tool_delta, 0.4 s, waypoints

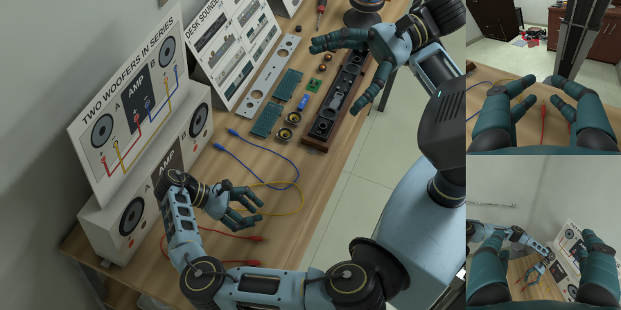R 176 648 637, -86 24 -45, -50 -34 79, 112, tips 19 -66 131, 19 66 131, -19 66 131, -19 -66 131. L 42 1126 633, 89 45 -8, -10 0 -100, 22, tips 19 19 131, 19 -19 131, -19 -19 131, -19 19 131. Base. Camera 1266, -1 81 58, 100 1 0

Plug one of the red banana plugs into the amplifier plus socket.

R500500500 L434501533499501501501t500500500i500500500m500500500r500500500
